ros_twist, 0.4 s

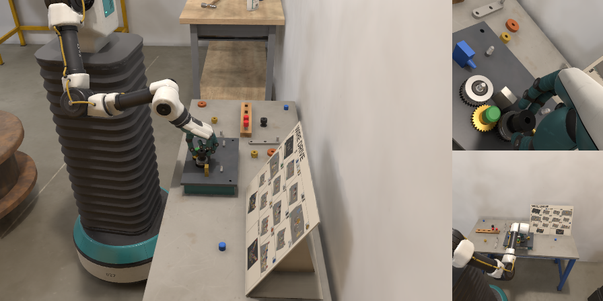R 478 -346 909, 0 -4 -100, 93 37 -2, 30, tips 15 24 124, 24 69 125, 6 70 126, -10 40 65, -21 39 59. Base. Camera 760 -1449 1696, -15 81 -57, 98 18 0

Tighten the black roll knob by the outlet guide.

twist: {linear: {x: 0.003, y: 0.000, z: 0.000}, angular: {x: 0.00, y: 0.01, z: 1.91}}
gripper: {position: 0.030}
thumb: {thumb_x: 0.000, thumb_y: 0.000, thumb_z: 0.000}
index: {index_x: 0.000, index_y: 0.000, index_z: 0.000}
middle: {middle_x: 0.000, middle_y: 0.000, middle_z: 0.000}
ring: {ring_x: 0.000, ring_y: 0.000, ring_z: 0.000}
little: {little_x: -0.001, little_y: 0.000, little_z: 0.004}
cmd_vel: {linear: {x: 0.000, y: 0.000}, angular: {z: 0.000}}
